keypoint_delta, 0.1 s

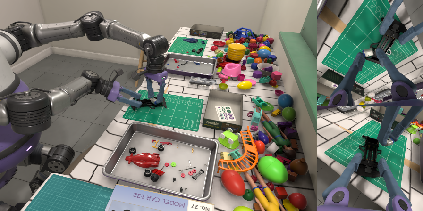R -79 546 799, 88 47 9, 10 0 -99, 44. L -4 510 771, 1 100 0, -71 1 71, 31. Camera 573, 1 58 81, 100 -2 0

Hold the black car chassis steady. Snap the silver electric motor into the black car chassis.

R500500500502500482498500518 L506501515514500507484500496
